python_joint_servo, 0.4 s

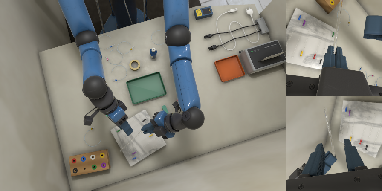R joints -14 42 90 10 -91 -114, 728 -17 232, 59 32 -74, -53 -54 -65, 40. L joints 0 58 50 45 -98 -38, 739 61 195, 8 -70 -71, -77 -50 40, 5. Torso joints 591. Base. Camera 749 57 1042, -17 1 -98, 10 100 -1
right.servo_j([-0.243, 0.739, 1.570, 0.168, -1.590, -1.983])
right.gripper.move(0.040)
left.servo_j([0.002, 1.006, 0.875, 0.782, -1.710, -0.669])
left.gripper.move(0.005)
torso.move(0.591)
base.move(0.000, 0.000, 0.000)

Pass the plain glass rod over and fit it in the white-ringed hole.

right.servo_j([-0.265, 0.757, 1.507, 0.155, -1.523, -1.975])
left.servo_j([0.008, 1.010, 0.870, 0.810, -1.712, -0.647])
left.gripper.move(0.000)
base.move(0.000, 0.000, -0.001)
